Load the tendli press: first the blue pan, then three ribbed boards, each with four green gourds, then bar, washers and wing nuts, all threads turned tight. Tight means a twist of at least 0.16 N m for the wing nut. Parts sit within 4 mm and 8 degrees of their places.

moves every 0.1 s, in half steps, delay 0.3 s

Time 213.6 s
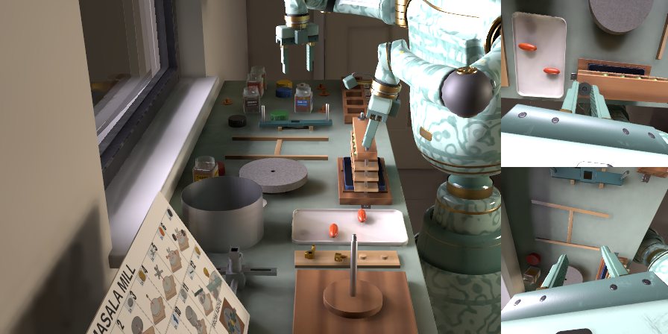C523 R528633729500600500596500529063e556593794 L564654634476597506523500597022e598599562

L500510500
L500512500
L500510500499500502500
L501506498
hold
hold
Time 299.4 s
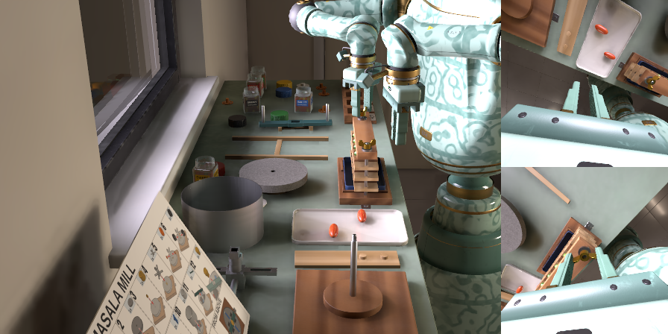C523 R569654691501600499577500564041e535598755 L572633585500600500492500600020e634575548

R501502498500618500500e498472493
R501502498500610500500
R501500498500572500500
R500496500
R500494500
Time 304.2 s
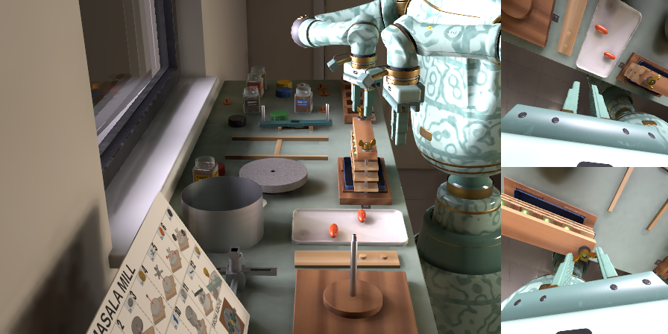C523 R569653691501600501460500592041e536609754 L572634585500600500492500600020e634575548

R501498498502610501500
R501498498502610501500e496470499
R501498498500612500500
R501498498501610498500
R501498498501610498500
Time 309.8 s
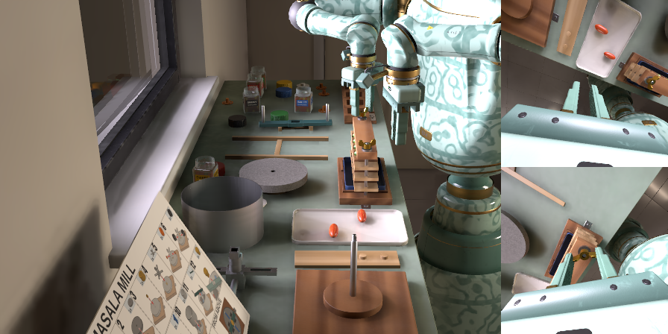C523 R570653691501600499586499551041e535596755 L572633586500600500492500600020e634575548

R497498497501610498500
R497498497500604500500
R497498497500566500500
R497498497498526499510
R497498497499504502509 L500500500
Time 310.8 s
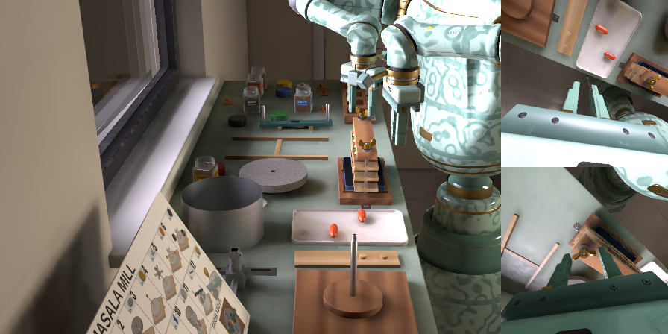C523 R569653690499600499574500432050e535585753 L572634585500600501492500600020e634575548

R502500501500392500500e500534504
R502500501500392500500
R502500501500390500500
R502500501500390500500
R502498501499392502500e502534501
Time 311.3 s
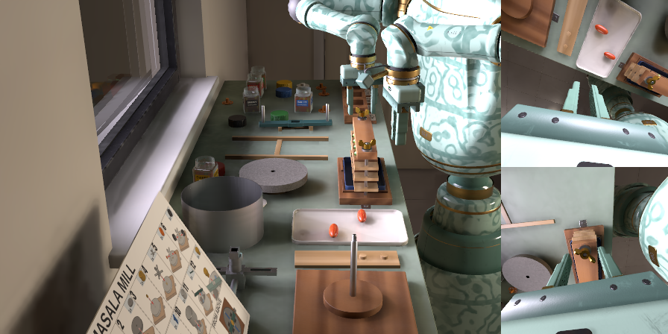C523 R569653691501600499599499512050e535593755 L572633585500600501492500600020e634575548

R501498503499392502500
R501500503500392500500
R502500501500392500500
R500500500500392500500e503534497
R500500500500392500500
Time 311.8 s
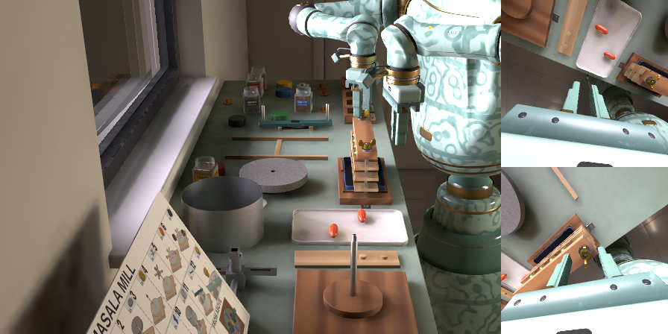C523 R569653691501600500544500590050e535601755 L572634585500600500492500600020e634575548

R499500502500392500500
R501500503497398501500e510534497
R502500501497434501500
R502500501500476500500
hold
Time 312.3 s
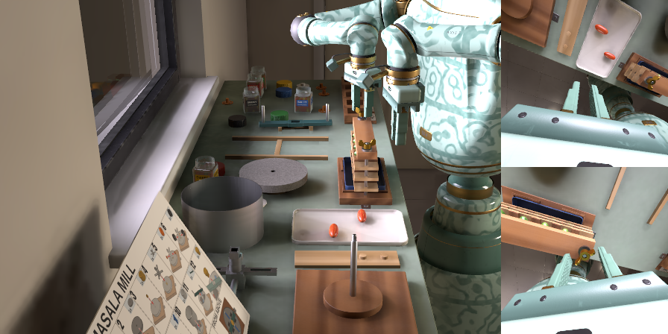C523 R569653691501600502459499591050e536609754 L572634585500600501492500600020e634575548

hold
R500498500500500500483
hold
hold
hold
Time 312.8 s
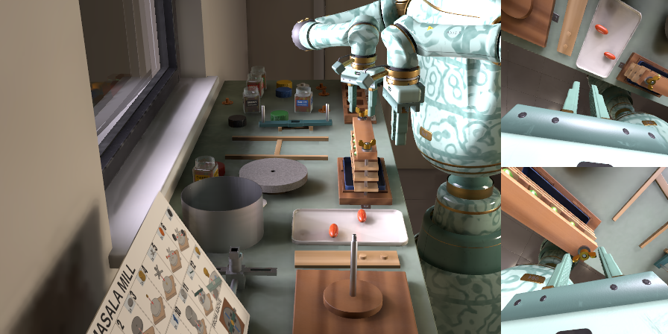C523 R569653691501600501428499569050e537612753 L572634585500600501492500600020e634575548

R500500500500508500500
R500500500500546500491
R500500500500586500500e496478505
R500500500500606500500
R500500500500610500500
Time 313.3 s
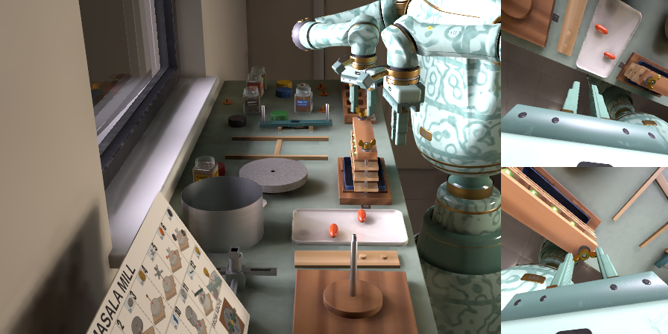C523 R569653691501600501428500569041e537612753 L572634585500600501492500600020e634575548

R498500499502610501500
R498500499502610501500e496470500
R498500499500610500500
R498500499500610500500
R498500499500610500500
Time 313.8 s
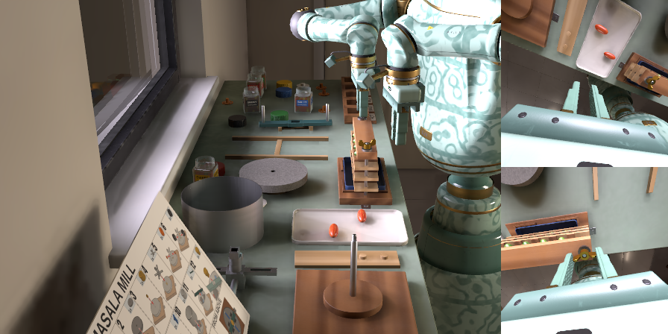C523 R569653691501600500510500600041e536603755 L572634586500600500492500600020e634575548

R498500499502610501500e497470497
R498500499502610501500
R496500499500610500500
R496500499500610500500
R496500499500610500500e500474496
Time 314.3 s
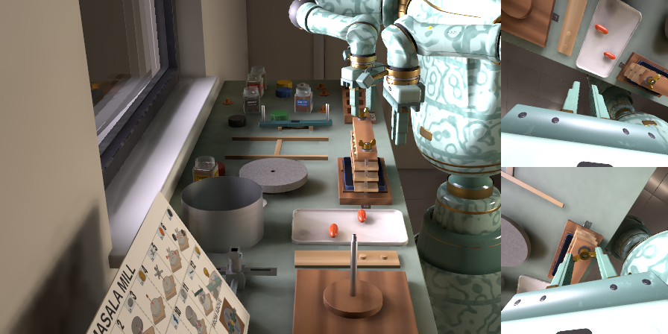C523 R570653691501600499589500546041e535596755 L572634586500600500492500600020e634575548

R496500499500610500500
R496500499500604500500
R496500499500566500500
R496500499500526500510
R496500499500504500509
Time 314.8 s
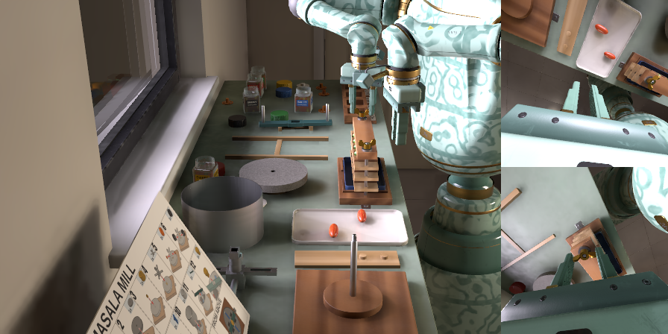C523 R570654691500600499587500451041e535588754 L572634585500600500492500600020e634575548

hold
hold
R502498501499492502500
R502498501500456500500
R502500501500418500500e499530508
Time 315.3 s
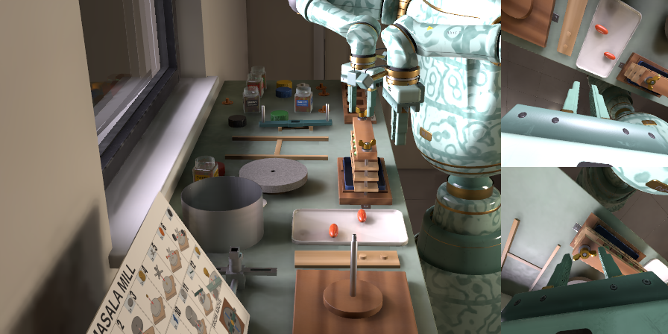C523 R569654691500600499569500427050e535585753 L572634585500600501492500600020e634575548

R500500500498396499500
R502500501500392500500
R502500501500392500500
R502500501500390500500
R500500500499390502500e501538503
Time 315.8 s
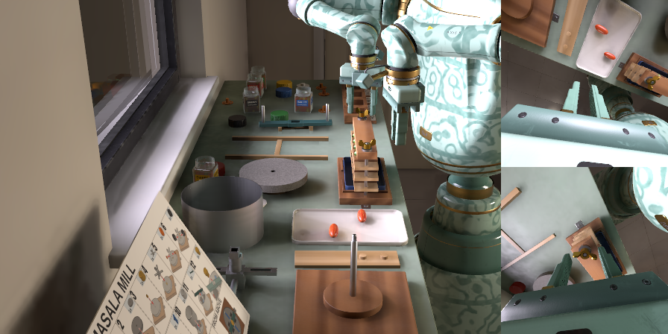C523 R569653691500600499595499469050e535589755 L572634585500600500492500600020e634574548

R502500501499392502500
R502500501500392500500
R502500501500392500500
R502500501500392500500
R502498501499392502500e501532496
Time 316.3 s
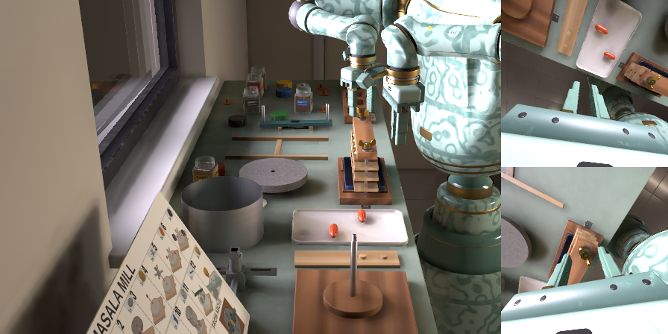C523 R569654691501600499579500562050e535598755 L572634585500600500492500600020e634574548

R502500501500392500500
R502500501500392500500
R499500502500392500500e507534498
R499500502499398502500
R502500501500436500500
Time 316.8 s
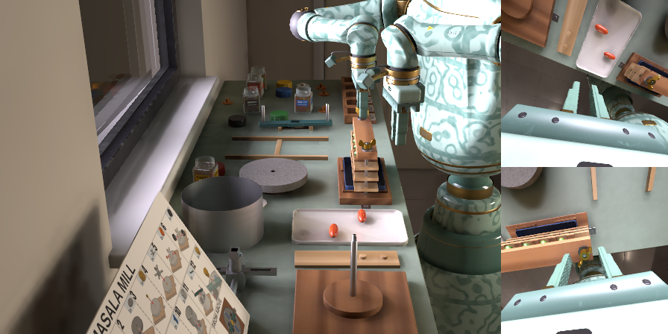C523 R569654691501600501492499600050e536605754 L572634585500600501492499600020e634575548

R500500500500476500500
hold
hold
R502498501500500500483
hold
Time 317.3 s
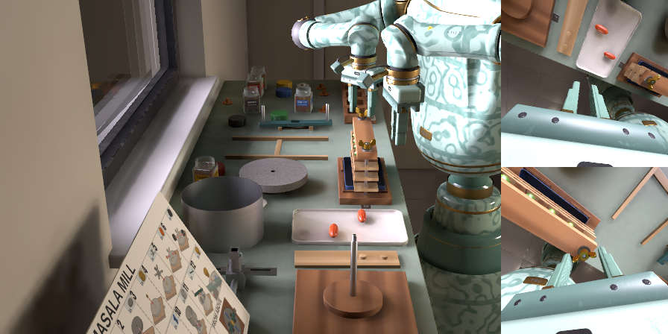C523 R569654691501600502431499573050e537611753 L572634585500600500492500600020e634575548

hold
hold
R499498502499508502491
R499498502500546500500
R500498500500586500500e494476504
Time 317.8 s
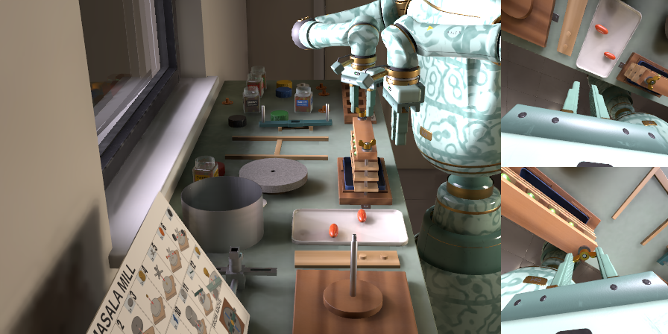C523 R569654691501600502431499572041e537611753 L572634585500600501492500600020e634575548

R500498500500606500500
R500498500500610500500
R500498500500610500500e496468505
R500498500500612500500
R498498499500612500500
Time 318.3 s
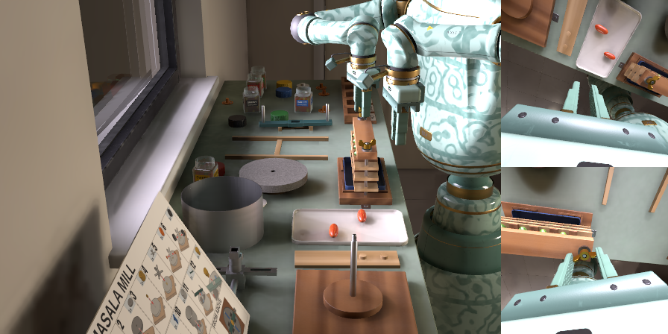C523 R569654691501600501484500599041e536607754 L572634586500600500492500600020e634575548

R498498499500610500500e497468501
R498498499500610500500
R498498499500610500500
R498498499501610498500e500470500
R498498499501612498500
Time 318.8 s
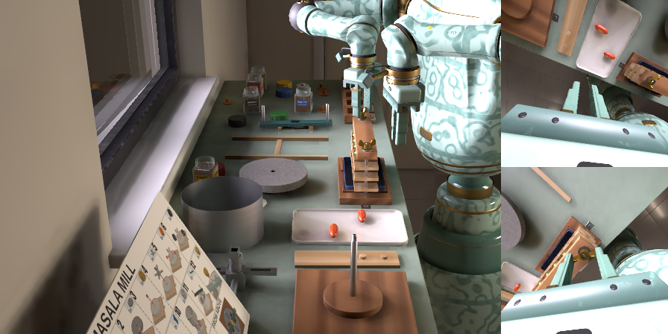C523 R569654691501600499574500567041e535598755 L572634586500600500492500600020e634575548

R498500499501612498500
R498500499500610500500e500470496
R498498499500610500500
R498498499500602500500
R496498499500566500500
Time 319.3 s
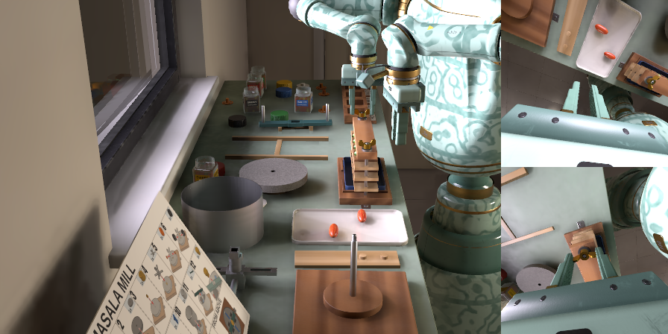C523 R570654691500600498598499483041e535590755 L572633586500600500492500600020e634574548

R496498499500526500510
R496498499500504500509
R498498499500500500500
hold
R502500501500492500500
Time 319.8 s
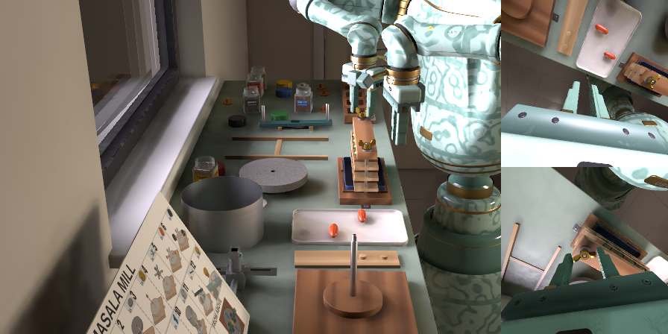C523 R569654691499600499565500424051e535584753 L572634585500600500492500600020e634574548

R502500501500456500500e499520504
R500500500500416500500
R502500501500396500500
R502500501500392500500
R502500501500392500500e500534504
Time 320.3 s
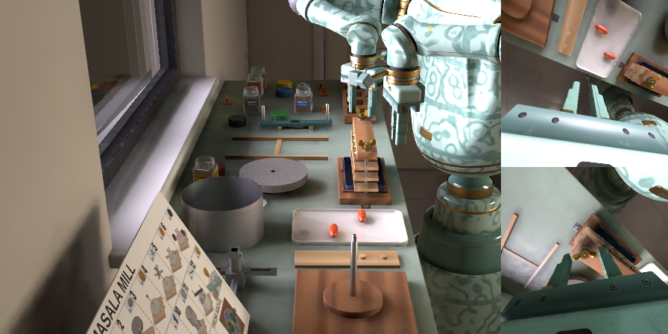C523 R569654691500600499579499439050e535586754 L572634585500600501492499600020e634575548

R502500501500392500500
R500500500499390502500
R500500500499390502500
R502500501500392500500e502532501
R502500501500392500500
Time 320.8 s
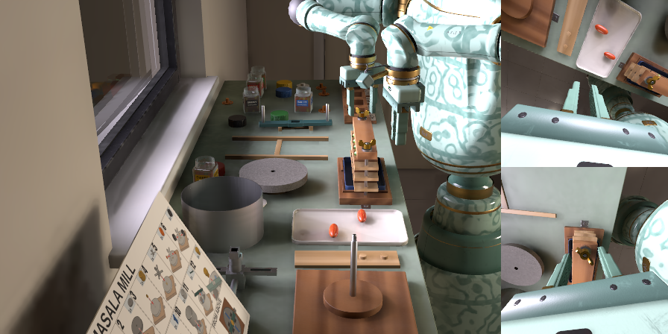C523 R569654691501600499595499531050e535594755 L572634585500600501492500600020e634575548

R502500501500392500500
R502498501499392502500e501530496
R502498501499392502500
R501500503500392500500
R499500502500392500500e507536498
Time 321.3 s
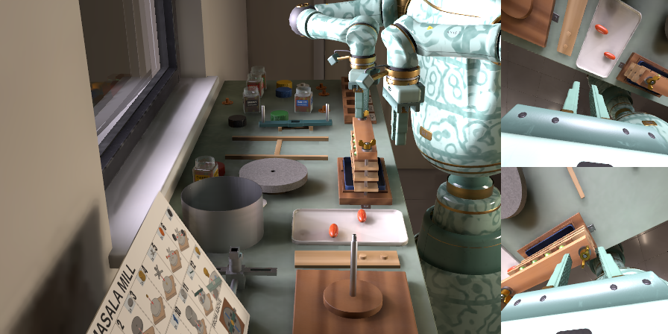C523 R569654691502600500536499593050e535601755 L572634585500600500492500600020e634574548

R502500501500398500500
R502500501500434500500
hold
hold
hold
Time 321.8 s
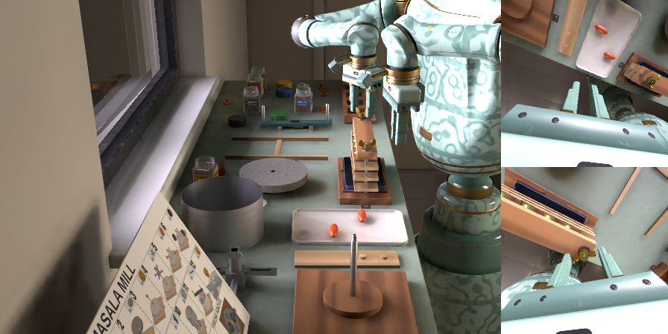C523 R569654691501600501444499583050e537610754 L572633585500600500492500600020e634575548

R500498500500496500500
R500498500500492500483
hold
R499500502499498502500
hold
R499500502500506500491
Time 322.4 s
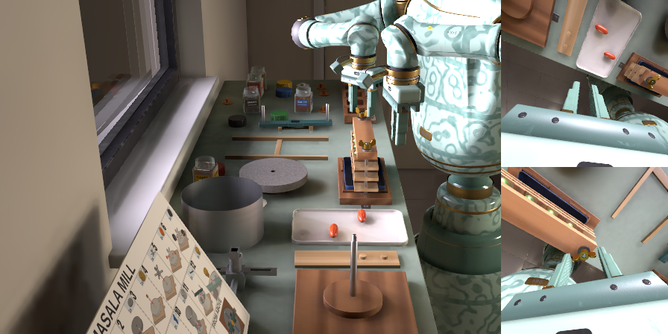C523 R569654691501600502433499574041e537611753 L572634585500600501492500600020e634575548

R499500502500544500500
R499500502500584500500e496476505
R499500502500606500500
R499500502500612500500
R499500502500612500500e497470503
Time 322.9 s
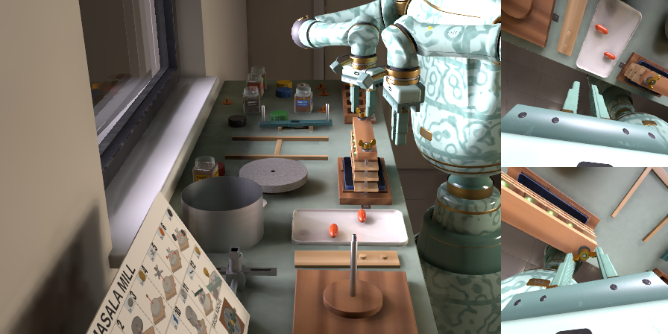C523 R569654691501600501441499581041e537610754 L572634585500600501492500600020e634575548

R500500500500612500500
R500500500501612498500
R500500500501612498500
R500500500500612500500e498472499
R500500500502610501500
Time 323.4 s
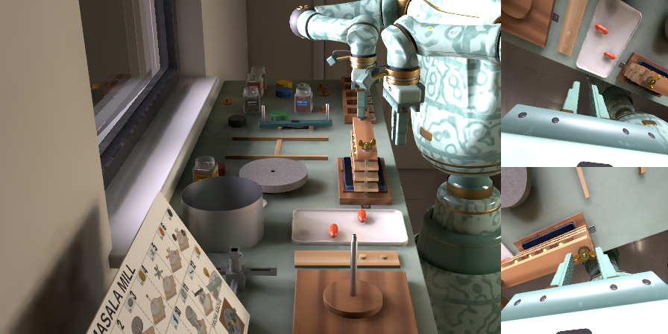C523 R569654691501600500534500594041e535602755 L572634585500600500492500600020e634575548

R500500500501610498500
R498500499501610498500e501472498
R498500499501612498500
R498500499500610500500
R498500499500610500500
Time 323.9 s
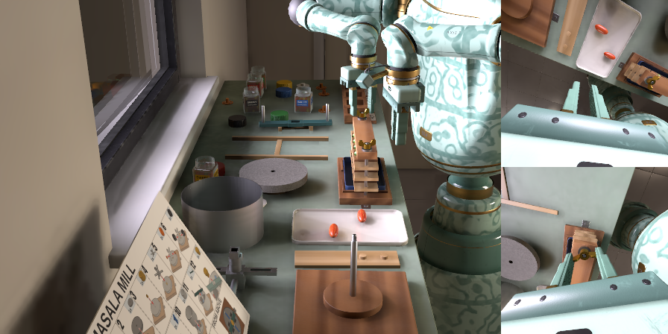C523 R570654691500600499598500522041e535593755 L572634586500600500492500600020e634575548

R498500499500604500500e500476496
R498500499500566500500
R498500499500526500510
R498500499500504500509
hold
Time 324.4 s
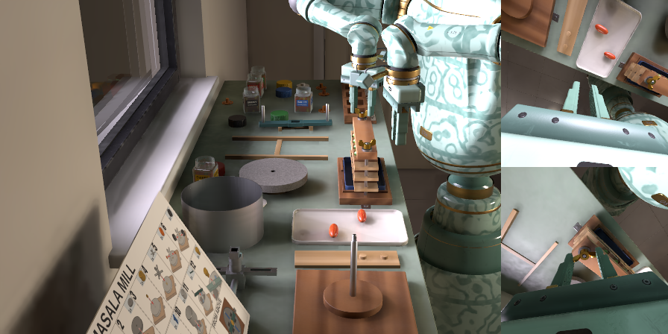C523 R570654691499600499572500431041e535585753 L572634585500600500492500600020e634574548

hold
R502500501500492500500
R502500501500456500500
R500498500500418500500
R500498500500396500500
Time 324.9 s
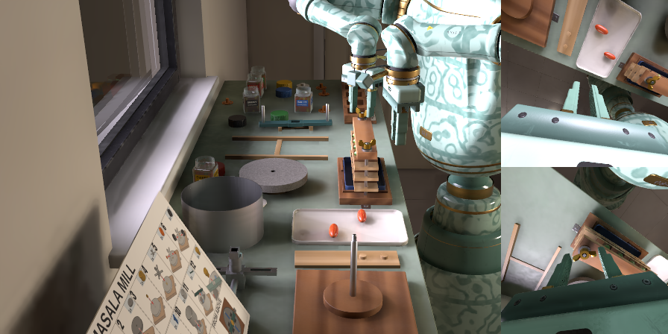C523 R569654691499600499564500423050e535585753 L572634585500600500492500600020e634574548

R502500501500392500500e499534508
R502500501500392500500
R502500501500392500500
R502500501499392502500
R502500501499390502500e499532502
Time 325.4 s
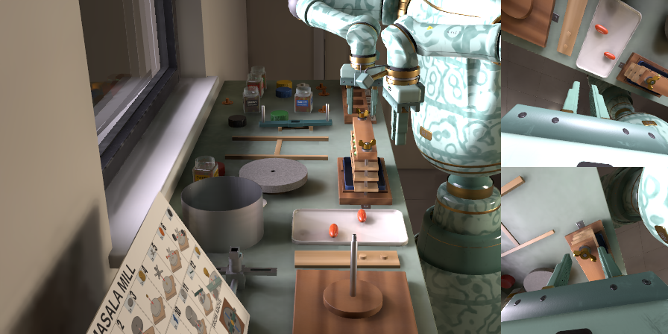C523 R569654691500600499598499482050e535590755 L572634585500600500492500600020e634574548

R499500502500390500500
R499500502500392500500
R502498501500392500500e503532499
R504500501500392500500
R500500500499392502500
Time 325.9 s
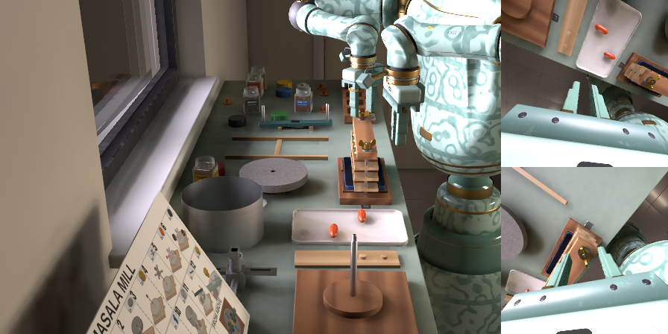C523 R570654691501600499576500565050e535598755 L572634585500600501492499600020e634575548

R500500500499392502500
R500500500500392500500e506534496
R502500501500398500500
R502500501500436500500
R502500501500474500500
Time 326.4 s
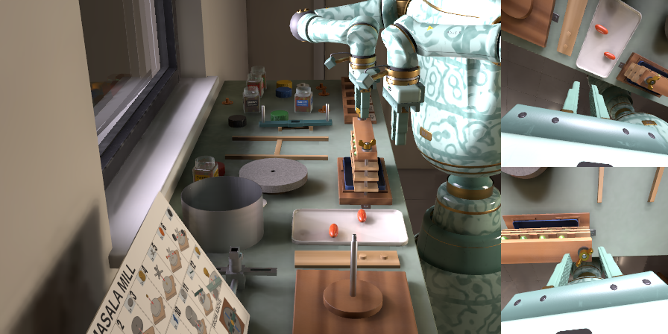C523 R569654691501600501479499598050e536606754 L572634585500600501492500600020e634575548

hold
hold
R499498502500498500500
R500498500500494500483
hold
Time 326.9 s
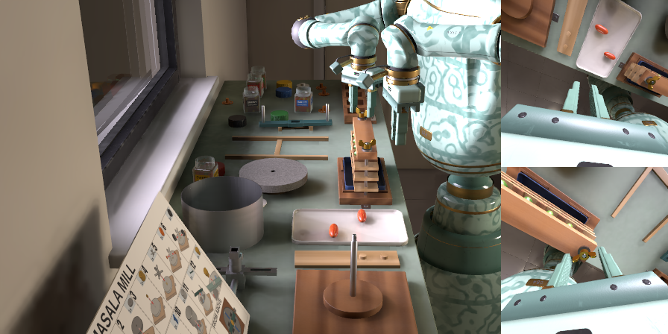C523 R569654691501600501435499576050e537610754 L572634585500600500492500600020e634574548

hold
hold
R499500502499508502491
R499500502499544502500
R500500500500586500500e495478502
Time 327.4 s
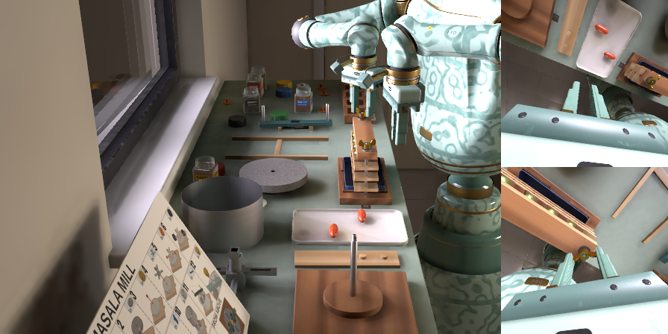C523 R570654691501600501433500574041e537610754 L572634585500600500492500600020e634574548

R500500500500606500500
R500500500500610500500
R500500500500610500500e497468503
R500500500500612500500
R500500500501612498500
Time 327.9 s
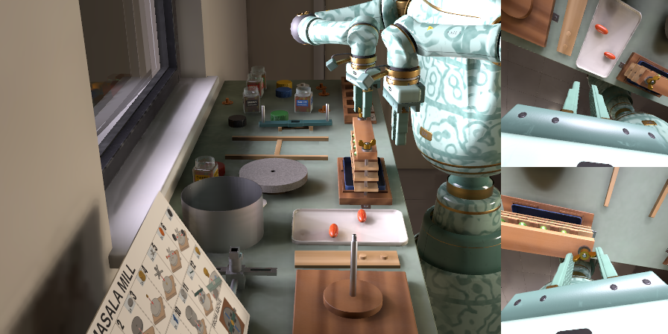C523 R570654691501600500477500597041e536606754 L572634586500600501492500600020e634575548

R500500500501610498500e497472501
R500500500500610500500
R500500500501610498500
R500500500501610498500e499472497
R498500499501610498500
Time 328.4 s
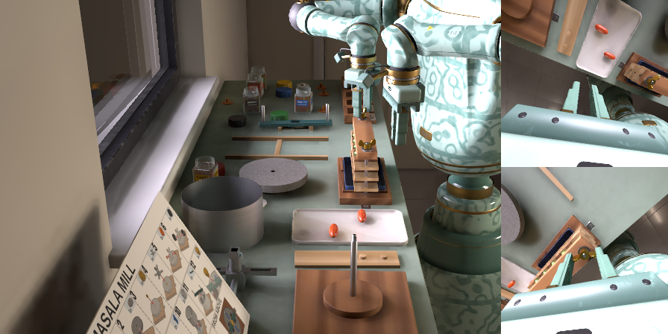C523 R570654691501600499570500572041e535598755 L572634585500600500492500600020e634575548

R498500499501612498500
R498500499500612500500e500472494
R498500499500610500500
R498500499500602500500
R498500499500566500500
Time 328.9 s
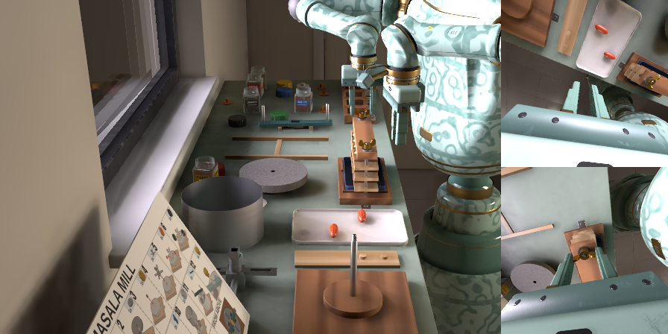C523 R570654691500600498600499490041e535590754 L572634586500600500492500600020e634575548

R498500499500526500510
R498500499500504500509
R500500500
hold
R502498501500492500500
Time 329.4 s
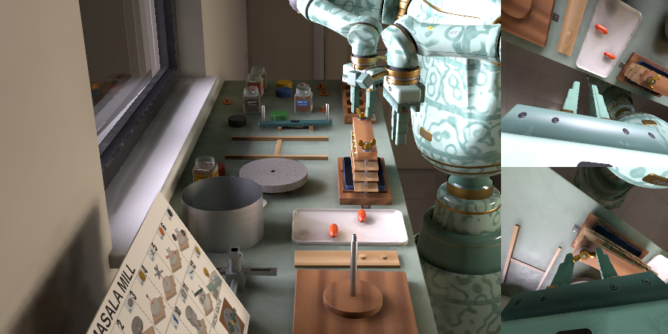C523 R569654691499600499562500422049e535584753 L572634585500600500492500600020e634575548

R502498501500456500500
R500500500500416500500e500528506
R502500501500394500500
R502500501500390500500
R502500501500390500500
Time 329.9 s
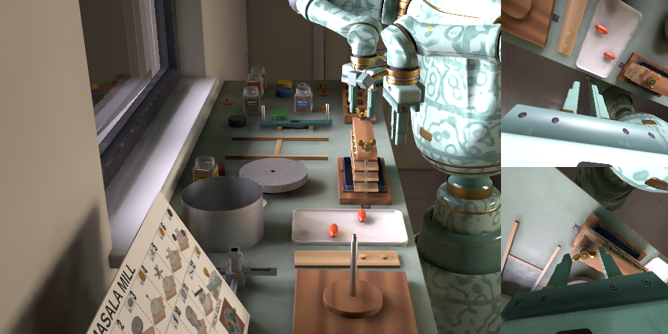C523 R569654691499600499572500430050e535585753 L572634585500600501492500600020e634575548

R500500500500390500500e501534503
R500500500499390502500
R502500501499390502500
R502500501500390500500
R502500501500390500500e503534499
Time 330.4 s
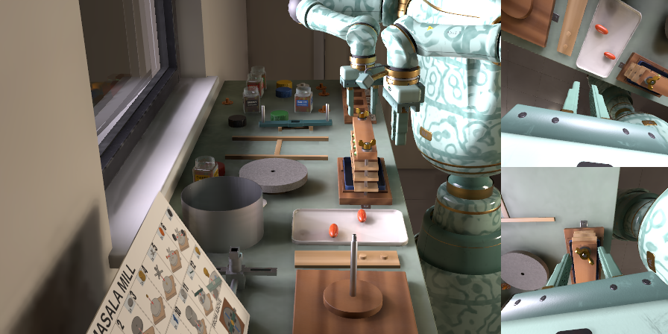C523 R569654691501600499598499521050e535593755 L572634585500600501492500600020e634575548

R499500502500390500500
R501498503499388502500
R502498501499388502500e503532497
R502500501500390500500
R500500500500392500500
